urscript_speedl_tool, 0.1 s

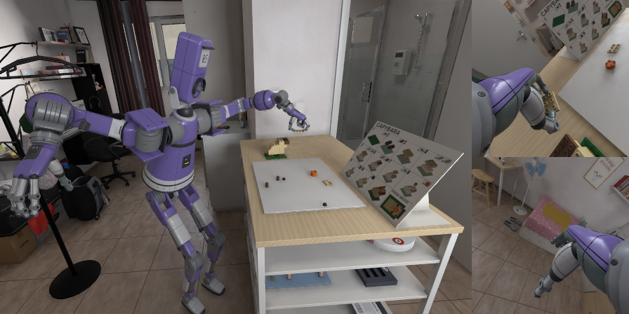R -482 287 499, 0 100 -1, -7 -1 -100, 96, tips 15 -12 123, 21 106 124, 4 106 125, -13 107 122. L 336 388 1281, 1 100 0, -95 0 32, 26, tips 16 -19 107, 17 -76 108, 6 -45 62, -10 -43 56. Base. Camera 553, -2 38 93, 100 6 0

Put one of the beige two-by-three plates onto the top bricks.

speedl(in_tool([0.000, 0.000, 0.000, 0.00, 0.00, 0.00]), a=5) # right
rq_move(0) # right
set_thumb([0.000, 0.000, 0.000]) # right
set_index([0.000, 0.000, 0.000]) # right
set_middle([0.000, 0.000, 0.000]) # right
set_ring([0.000, 0.000, 0.000]) # right
speedl(in_tool([-0.117, 0.226, 0.005, 0.00, 0.03, -0.91]), a=5) # left
rq_move(225) # left
set_thumb([0.000, 0.000, 0.000]) # left
set_index([0.000, 0.000, 0.000]) # left
set_middle([0.000, 0.000, 0.000]) # left
set_ring([0.000, 0.000, 0.000]) # left
set_base([0.000, 0.000, 0.00])
